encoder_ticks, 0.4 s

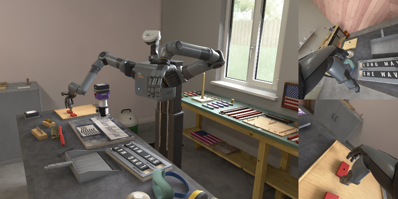R joints 83 101 -123 107 59 -69 134, 428 -615 47, 0 -2 -100, -15 -99 2, 63, tips 17 7 124, 27 87 124, 6 87 125, -13 40 66. L joints 69 133 -52 115 -77 70 -145, 427 413 374, 0 1 -100, -90 -43 -1, 96, tips 17 13 122, 29 -106 123, 6 -107 125, -18 -107 121. Torso joints 720. Base. Camera 1280 1308 674, -65 -72 -27, -74 67 1
2996,3203,648,3268,2717,1268,3576,63,17,7,124,27,87,124,6,87,125,-13,40,66,2834,3563,1456,3362,1172,2845,403,96,17,13,122,29,-106,123,6,-107,125,-18,-107,121,720,0,0,2048

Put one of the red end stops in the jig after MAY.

2974,3181,643,3255,2709,1289,3599,64,17,7,124,27,87,124,6,87,125,-13,40,66,2834,3563,1456,3362,1172,2844,403,96,17,13,122,29,-106,123,6,-107,125,-18,-107,121,720,0,0,2048
